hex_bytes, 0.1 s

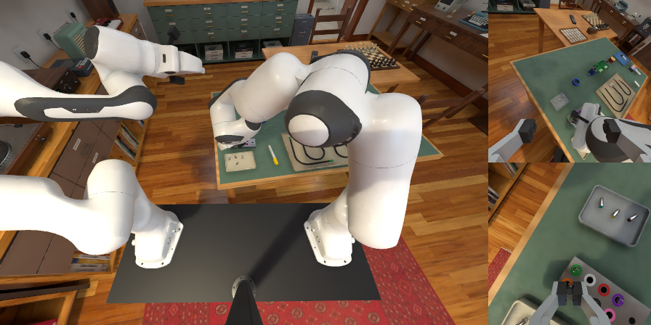R -53 652 562, -31 86 42, 80 0 60, 7. L -190 318 603, 57 55 61, 82 -32 -48, 80. Camera 701, 0 84 54, 100 0 0

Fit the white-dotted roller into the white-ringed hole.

80D86680A80E7FF7E5FFF7FD7FE7FA800800800000
